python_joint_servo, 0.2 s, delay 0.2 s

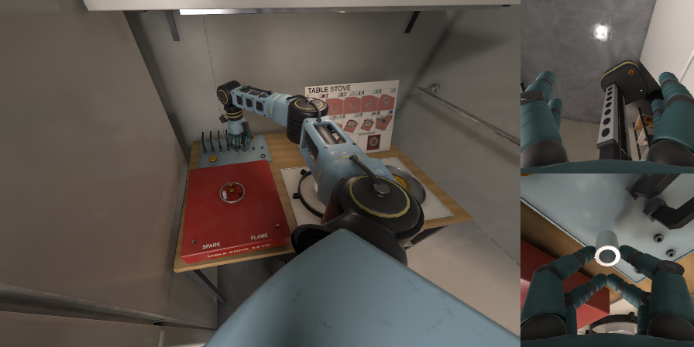R joints 84 50 -88 51 88 -94 86, 537 -459 922, -15 -1 -99, 7 -100 0, 22, tips 18 -19 130, 19 19 130, -19 6 127, -19 -7 127. L joints 76 142 -47 133 -61 109 -35, 157 459 1133, -5 7 -100, 83 -55 -8, 112, tips 19 66 131, 19 -66 131, -19 -66 131, -19 66 131. Torso joints 696. Base. Head -50 47. Camera 104 -61 1396, 44 -52 -74, -76 -64 0
right.servo_j([1.463, 0.881, -1.527, 0.884, 1.533, -1.645, 1.504])
right.gripper.move(0.022)
right.move_thumb(0.018, -0.019, 0.130)
right.move_index(0.019, 0.019, 0.130)
right.move_middle(-0.019, 0.006, 0.127)
right.move_ring(-0.019, -0.007, 0.127)
left.servo_j([1.335, 2.477, -0.813, 2.323, -1.070, 1.905, -0.603])
left.gripper.move(0.112)
left.move_thumb(0.019, 0.066, 0.131)
left.move_index(0.019, -0.066, 0.131)
left.move_middle(-0.019, -0.066, 0.131)
left.move_ring(-0.019, 0.066, 0.131)
torso.move(0.696)
base.move(0.000, 0.000, 0.000)
head.move(-0.870, 0.827)

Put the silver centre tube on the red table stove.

right.servo_j([1.580, 1.140, -1.542, 1.596, 1.547, -1.752, 1.406])
right.gripper.move(0.007)
right.move_thumb(0.018, -0.008, 0.127)
right.move_index(0.019, 0.003, 0.125)
right.move_middle(-0.019, 0.002, 0.125)
right.move_ring(-0.019, -0.004, 0.125)
left.servo_j([1.333, 2.475, -0.809, 2.320, -1.068, 1.907, -0.603])
torso.move(0.695)
